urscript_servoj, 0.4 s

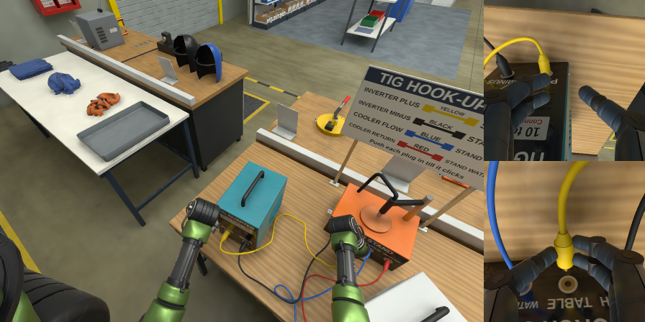R joints 6 6 81 -42 -92 -64, 507 -348 69, 19 -10 -98, 45 89 0, 14, tips 0 -15 144, 12 16 146, -12 15 146. L joints -7 -7 112 -31 -81 -109, 486 208 174, 17 -14 -98, 49 87 -4, 32, tips 0 25 145, 12 -24 147, -12 -24 147. Torso joints 834. Base. Camera 111 13 978, 66 11 -74, 17 -99 0
servoj([0.0981, 0.1031, 1.4058, -0.7256, -1.5989, -1.1095]) # right
rq_move(227) # right
set_thumb([0.000, -0.015, 0.144]) # right
set_index([0.012, 0.016, 0.146]) # right
set_middle([-0.012, 0.015, 0.146]) # right
servoj([-0.1296, -0.1169, 1.9615, -0.5415, -1.4078, -1.8985]) # left
rq_move(190) # left
set_thumb([0.000, 0.025, 0.145]) # left
set_index([0.012, -0.024, 0.147]) # left
set_middle([-0.012, -0.024, 0.147]) # left
set_torso([0.834])
set_base([0.000, 0.000, 0.0000])

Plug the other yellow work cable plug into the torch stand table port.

servoj([0.1007, 0.1176, 1.3860, -0.7267, -1.5895, -1.1098]) # right
rq_move(254) # right
set_thumb([0.000, 0.016, 0.125]) # right
set_index([0.012, -0.012, 0.132]) # right
set_middle([-0.012, -0.012, 0.133]) # right
set_thumb([0.000, 0.026, 0.145]) # left
